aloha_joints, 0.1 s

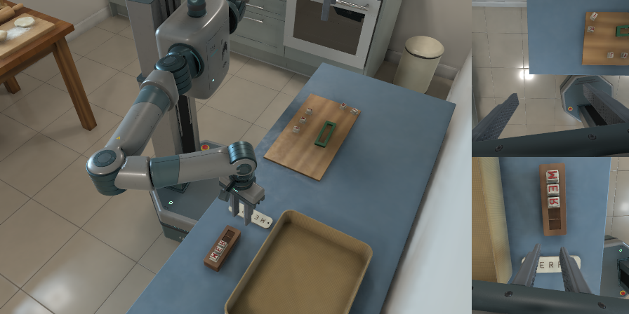R joints 97 88 -92 119 -88 94 -40, 423 -528 868, 0 -1 -100, -94 33 0, 37. L joints -14 134 32 114 133 -83 39, 448 341 1113, 0 0 -100, 0 -100 0, 128. Torso joints 582. Base. Camera 678 -1167 1890, -26 62 -74, 93 37 -1
[-0.238, 2.334, 0.554, 1.994, 2.328, -1.448, 0.687, 1.00, 1.688, 1.542, -1.602, 2.072, -1.535, 1.648, -0.703, 0.29, 0.582, 0.000, 0.000, 0.000]

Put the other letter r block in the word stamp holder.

[-0.239, 2.332, 0.555, 1.996, 2.326, -1.448, 0.688, 1.00, 1.793, 1.405, -1.728, 2.156, -1.505, 1.600, -0.307, 0.29, 0.583, 0.000, 0.000, 0.000]
